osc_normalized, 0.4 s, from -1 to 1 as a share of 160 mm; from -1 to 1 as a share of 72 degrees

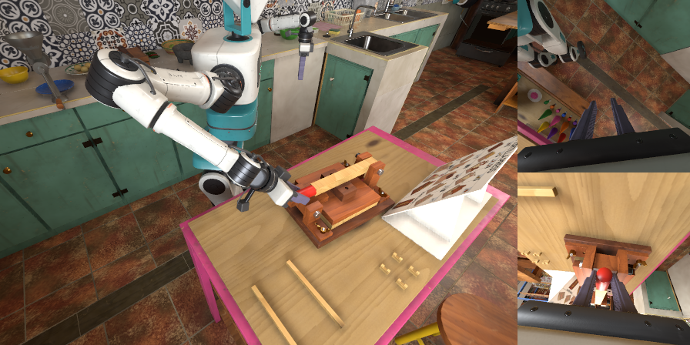R 297 -418 129, 60 38 -70, -54 84 0, 34. L 340 390 176, 0 0 -100, 4 100 0, 34. Base. Camera 199 -920 678, -4 73 -68, 100 6 1

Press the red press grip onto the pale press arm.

[0.000, 0.000, 0.000, -0.002, 0.001, -0.002, 0.22, 0.000, 0.000, 0.000, 0.000, 0.000, 0.000, 0.48, -0.002, -0.001, -0.001]
